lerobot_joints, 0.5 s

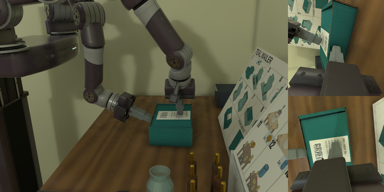R joints -12 70 8 68 -138 -36 66, 543 3 882, 0 41 -91, 100 2 1, 0. L joints -44 59 62 70 35 -78 -82, 433 -1 849, 92 -12 -37, -37 4 -93, 0. Torso joints 812. Base. Camera 565 -874 1225, -16 94 -31, 99 15 -4
{"right_j1.pos": -11.8, "right_j2.pos": 69.6, "right_j3.pos": 7.9, "right_j4.pos": 68.4, "right_j5.pos": -137.6, "right_j6.pos": -36.5, "right_j7.pos": 65.6, "right_grip.pos": 0, "left_j1.pos": -44.4, "left_j2.pos": 59.2, "left_j3.pos": 62.3, "left_j4.pos": 70.3, "left_j5.pos": 34.7, "left_j6.pos": -78.0, "left_j7.pos": -82.3, "left_grip.pos": 0, "t1.pos": 811.8, "forward.pos": 0.0, "left.pos": 0.0, "turn_left.pos": 0.0}

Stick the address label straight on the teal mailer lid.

{"right_j1.pos": -12.8, "right_j2.pos": 62.1, "right_j3.pos": 14.7, "right_j4.pos": 77.9, "right_j5.pos": -128.2, "right_j6.pos": -30.6, "right_j7.pos": 55.3, "right_grip.pos": 0, "left_j1.pos": -44.0, "left_j2.pos": 59.1, "left_j3.pos": 62.1, "left_j4.pos": 70.2, "left_j5.pos": 34.4, "left_j6.pos": -77.7, "left_j7.pos": -82.4, "left_grip.pos": 0, "t1.pos": 811.6, "forward.pos": -0.1, "left.pos": 0.0, "turn_left.pos": 0.0}
